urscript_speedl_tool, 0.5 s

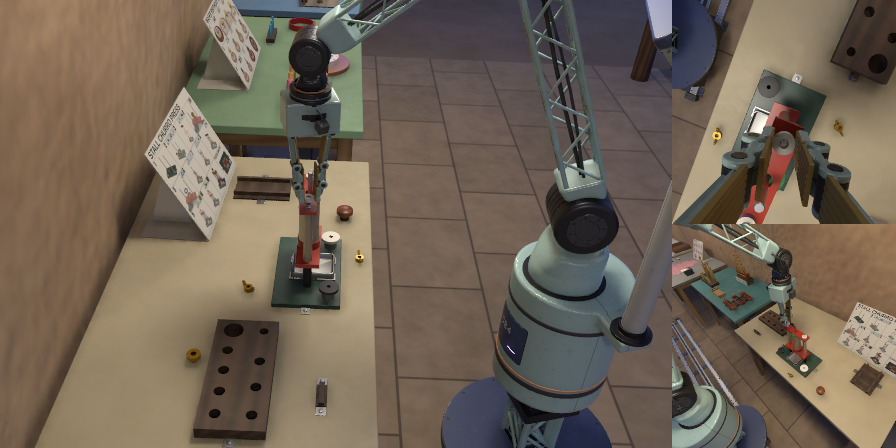R -30 889 1406, 0 100 0, -97 0 -24, 24. Base. Camera 1185, 2 57 82, 100 -4 0

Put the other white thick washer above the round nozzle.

speedl(in_tool([0.000, 0.000, 0.039, 0.00, 0.00, 0.00]), a=5)
rq_move(255)
set_base([0.000, 0.000, 0.000])
